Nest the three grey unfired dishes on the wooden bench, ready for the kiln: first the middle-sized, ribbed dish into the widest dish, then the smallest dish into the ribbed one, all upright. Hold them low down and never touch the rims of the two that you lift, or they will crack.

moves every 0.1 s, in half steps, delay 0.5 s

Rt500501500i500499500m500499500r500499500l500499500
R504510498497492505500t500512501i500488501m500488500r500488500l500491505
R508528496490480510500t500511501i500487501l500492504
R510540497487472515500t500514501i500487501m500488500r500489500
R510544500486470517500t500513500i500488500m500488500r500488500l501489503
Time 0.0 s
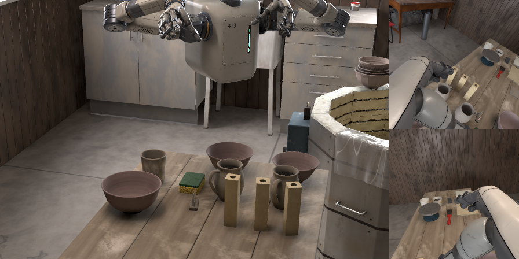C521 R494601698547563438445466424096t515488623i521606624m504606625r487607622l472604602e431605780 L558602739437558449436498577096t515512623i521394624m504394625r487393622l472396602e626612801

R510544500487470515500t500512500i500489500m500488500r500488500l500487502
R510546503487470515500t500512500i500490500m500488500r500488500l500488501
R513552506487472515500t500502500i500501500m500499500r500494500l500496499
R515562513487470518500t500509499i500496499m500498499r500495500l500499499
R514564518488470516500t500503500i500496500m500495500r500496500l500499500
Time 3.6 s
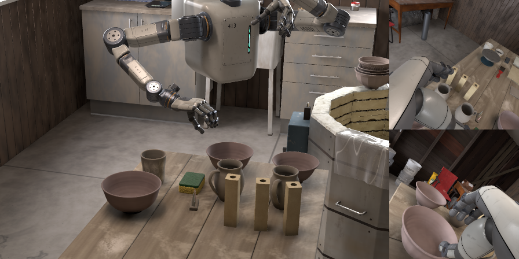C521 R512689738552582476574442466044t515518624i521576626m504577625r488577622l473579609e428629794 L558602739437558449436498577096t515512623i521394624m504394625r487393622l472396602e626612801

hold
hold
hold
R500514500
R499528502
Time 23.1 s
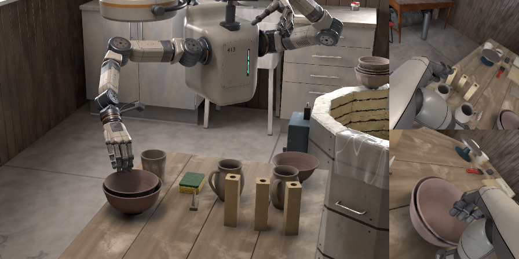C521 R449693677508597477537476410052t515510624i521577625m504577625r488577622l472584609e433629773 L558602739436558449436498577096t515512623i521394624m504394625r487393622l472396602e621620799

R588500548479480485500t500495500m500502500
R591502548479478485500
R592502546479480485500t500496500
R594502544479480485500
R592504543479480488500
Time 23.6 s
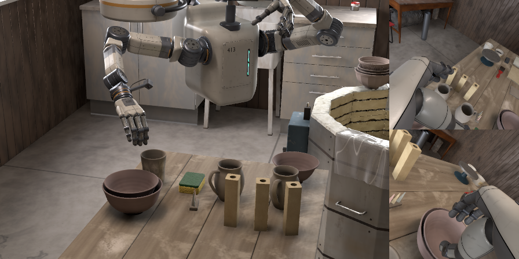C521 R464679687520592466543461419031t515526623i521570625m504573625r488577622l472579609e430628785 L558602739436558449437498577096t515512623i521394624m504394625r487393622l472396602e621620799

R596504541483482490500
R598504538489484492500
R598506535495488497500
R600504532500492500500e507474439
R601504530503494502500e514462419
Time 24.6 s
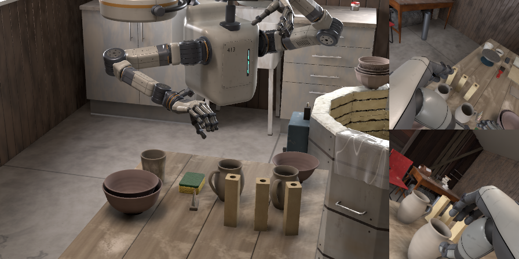C521 R518680709548575454554433448044t515517624i521576626m504576625r488577622l472579609e430643780 L558602739436558449436498577096t515512623i521394624m504394625r487393622l472396602e621620799

R595526528504494505500
R592536529504494505500
R584546528504498505500
R570552525505500506500e592524447
R550546519504500505500e572516465
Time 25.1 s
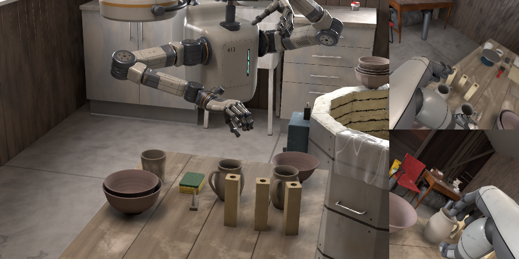C521 R543682717548577458558437449044t515517624i521576626m504576625r488577622l472579609e440642758 L558602739436558449436498577096t515512623i521394624m504394625r487393622l472396602e621620799

R534534514502498504500e547516482
R516518509
R503506502
hold
hold
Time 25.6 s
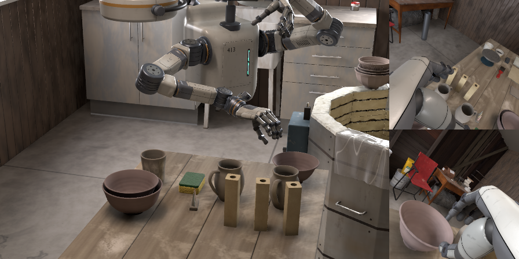C521 R567694725544582464564443448044t515517624i521576626m504576625r488577622l472579609e469649736 L558602739436558449436498577096t515512623i521394624m504394625r487393622l472396602e621620799

R500514500
R500530500
R499534502
R499528502
R500516500
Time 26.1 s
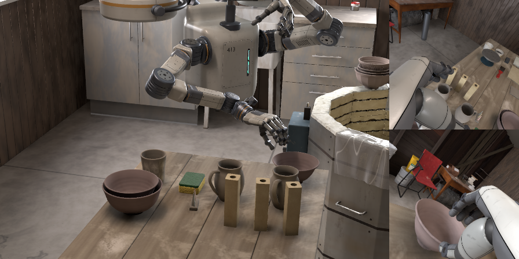C521 R570698727544583465565444448044t515517624i521576626m504576625r488577622l472579609e471650736 L558602739436558449436498577096t515512623i521394624m504394625r487393622l472396602e621620799

R500506500502500501500
hold
hold
R509514491
R517528483
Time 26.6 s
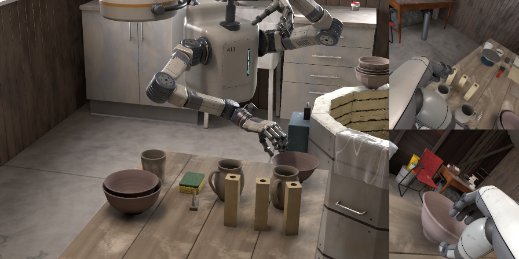C521 R570705727544583465565444448044t515517624i521576626m504576625r488577622l472579609e472654736 L558602739436558449436498577096t515512623i521394624m504394625r487393622l472396602e621620799

R521536481e528516495
R519536480500502497500e528516495
R517532483
R514526488500500500500
R509514491
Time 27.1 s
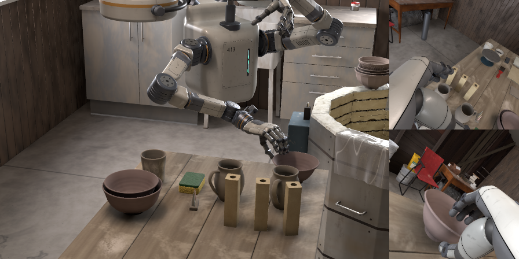C521 R572708725543583465565445448044t515517624i521576626m504576625r488577622l472579609e474656736 L558602739436558449436498577096t515512623i521394624m504394625r487393622l472396602e621620799

R502504497
hold
hold
Rt501508500i500493500m500492500l502501500
Rt501513501i501494501m499494502l502508499
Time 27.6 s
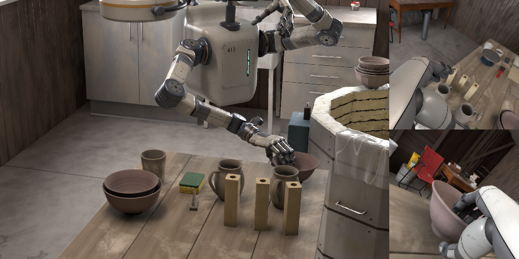C521 R576716721544583465564444448044t515517624i521576626m504576625r488577622l472579609e480660735 L558602739436558449436498577096t515512623i521394624m504394625r487393622l472396602e621620799

Rt501513501i501488498m500488496l501511498
Rt501514500i500488497m500488496l499511498
Rt501513499i500488497m501488496l498510497
Rt501511499i499488496m501489495l498510496
Rt501516496i499489495m501489494l498510496
Rt501515495i499489495m500490494l498510496
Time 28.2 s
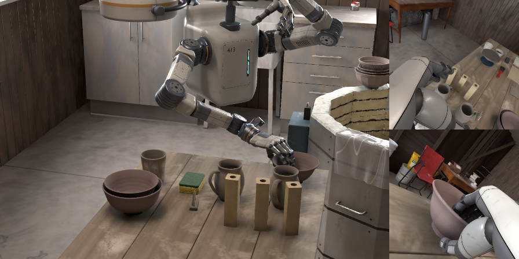C521 R576716721544583465564444448026t516528625i522569626m504569625r488577622l474586608e480660735 L558602739436558449436498577096t515512623i521394624m504394625r487393622l472396602e621620799

Rt499513495i499489494m500490493l497509495
Rt498511496m500490493l497509494
Rt497511496i499489494l498508494
Rm501492494
Rt496514495i499490494l499503498
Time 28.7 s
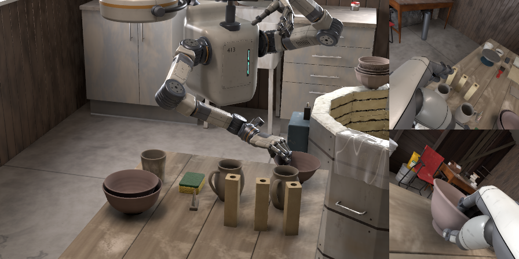C521 R576716721544583465564444448000t517539625i521555621m505553618r488577622l471601604e480660735 L558602739436558449436498577096t515512623i521394624m504394625r487393622l472396602e621620799

Rt495516494i499490494l499502499
R500498500
hold
hold
R500478500
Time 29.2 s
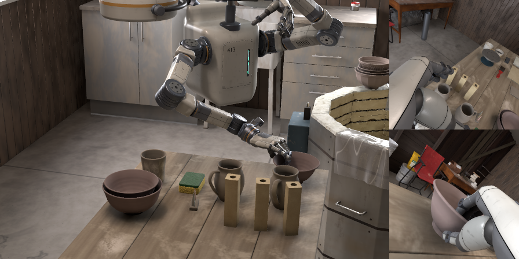C521 R576716721544583465564444448000t516536625i520550619m505549616r488577622l468613596e480660735 L558602739436558449436498577096t515512623i521394624m504394625r487393622l472396602e621620799

R500454500502502501500
R500430500
R500410500502504501500e489448492
R500398500503504500500e490440493
R498394499503504500500e486434495
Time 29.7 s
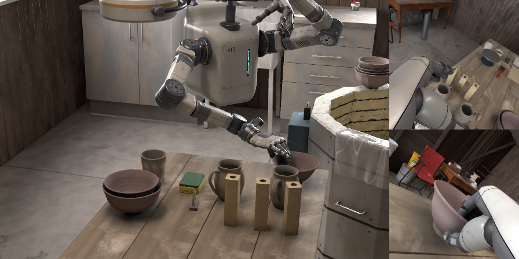C521 R576714721544583465564444447000t514535625i518549618m505549615r488577622l467614595e479659735 L558602739436558449436498577096t515512623i521394624m504394625r487393622l472396602e621620799

R488394496502504501500e480436501
R473398493503504502500e462440512
R447414485508508503500e441448524
R425436478512512504500e427462537
R410462475514514505500
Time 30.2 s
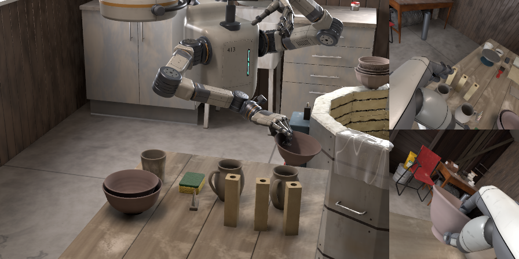C521 R576693721542584466563446444000t514535625i518550618m505549615r488577622l467614595e477648733 L558602739436558449436498577096t515512623i521394624m504394625r487393622l472396602e621620799

R402484472513512506500
R399494470511512505500
R399498470511512505500
R402498469511512505500
R401498466511514505500
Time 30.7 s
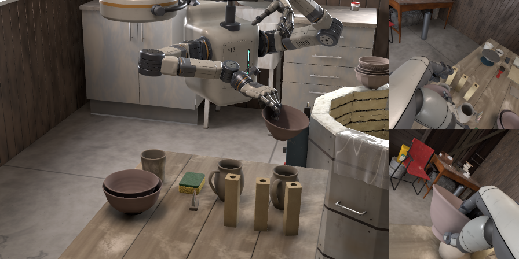C521 R560671716535589470560454434000t514535625i518549618m505549615r488577622l467614595e459633741 L558602739436558449436498577096t515512623i521394624m504394625r487393622l472396602e621620799

R399498465513514506500
R401498464513512506500
R400498461510512507500
R403498460510512507500
R401498459513512506500
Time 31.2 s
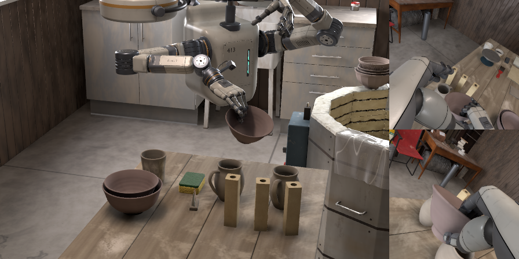C521 R532670708527593477553465423000t514535625i518549618m505549615r488577622l467614595e440639758 L558602739436558449437498577096t515512623i521394624m504394625r487393622l472396602e621620799

R403498458513512506500e494510515
R405500454511512508500e499510504
R408500454510512507500
R406500456511514505500
R404504456513514506500
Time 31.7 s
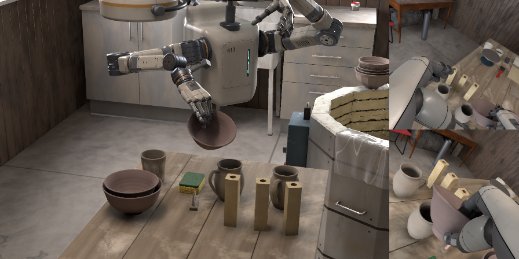C521 R504670697520597486546478414000t514535625i518549618m505549615r488577622l467614595e434643769 L558602739436558449436498577096t515512623i521394624m504394625r487393622l472396602e621620799

R406512456511514508500
R408522457511514508500
R413532463510512507500
R422538469510512507500
R440534477508510506500
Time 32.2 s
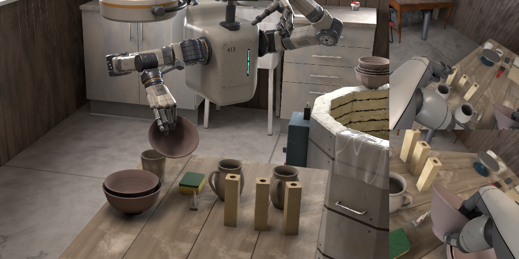C521 R480671686514599494537490407000t514535625i518549618m505549615r488577622l467614595e434644769 L558602739436558449436498577096t515512623i521394624m504394625r487393622l472396602e621620799

R460524484505508503500
R479510492
R492502497
R500498500499500502500
hold
